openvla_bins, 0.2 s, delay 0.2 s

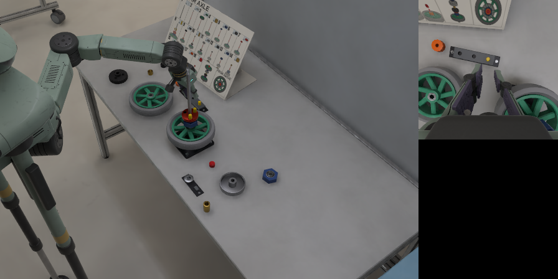R -67 -180 1801, 23 44 86, 73 51 -46, 24. Base. Camera 1334, 0 -66 -75

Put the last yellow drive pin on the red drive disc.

130 127 130 128 129 130 52 128 128 128
